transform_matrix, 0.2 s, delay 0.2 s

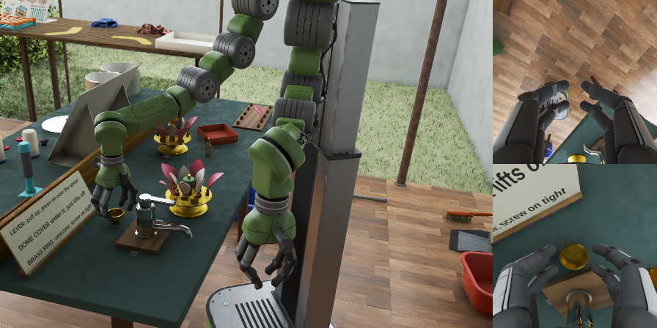R 553 47 46, 0 -1 -100, -82 -57 1, 55, tips 19 -36 146, 18 35 146, -18 35 147, -18 -36 147. L 321 615 208, 0 0 -100, 100 -3 0, 17, tips 18 16 146, 18 -16 146, -18 -16 147, -18 16 146. Base. Camera 620 1291 796, -31 -85 -43, -95 32 6
right matrix: 0.571 -0.821 -0.002 0.553 -0.821 -0.571 -0.008 0.047 0.006 0.006 -1.000 0.046; gripper: 0.055; thumb: 0.019 -0.036 0.146; index: 0.018 0.035 0.146; middle: -0.018 0.035 0.147; ring: -0.018 -0.036 0.147
left matrix: 0.030 1.000 0.004 0.321 1.000 -0.030 -0.002 0.615 -0.002 0.004 -1.000 0.208; gripper: 0.017; thumb: 0.018 0.016 0.146; index: 0.018 -0.016 0.146; middle: -0.018 -0.016 0.147; ring: -0.018 0.016 0.146
base: 0.000 0.000 0.000

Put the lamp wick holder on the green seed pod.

right matrix: 0.571 -0.821 0.003 0.553 -0.821 -0.571 -0.006 0.046 0.007 0.001 -1.000 0.034
left matrix: 0.030 1.000 0.004 0.321 1.000 -0.030 -0.003 0.615 -0.003 0.004 -1.000 0.208; gripper: 0.016; thumb: 0.018 0.015 0.146; index: 0.018 -0.017 0.146
